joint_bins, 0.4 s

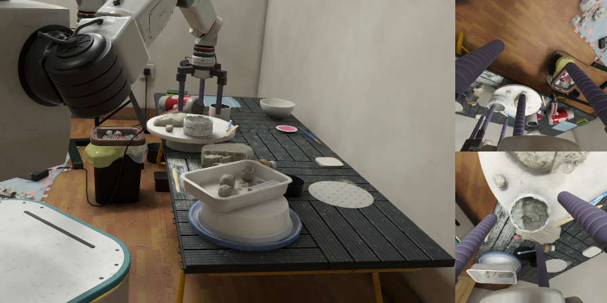R joints 121 -16 16 53 16 -80 102, 729 26 160, 0 0 -100, 82 57 0, 115. L joints 141 57 47 120 84 96 -158, 494 257 231, 0 0 -100, 0 100 0, 116. Torso joints 212. Camera -447 -851 529, 79 51 -33, 57 -82 9

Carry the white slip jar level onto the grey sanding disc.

120 132 136 131 111 139 130 253 128 128 128 128 128 127 128 255 129
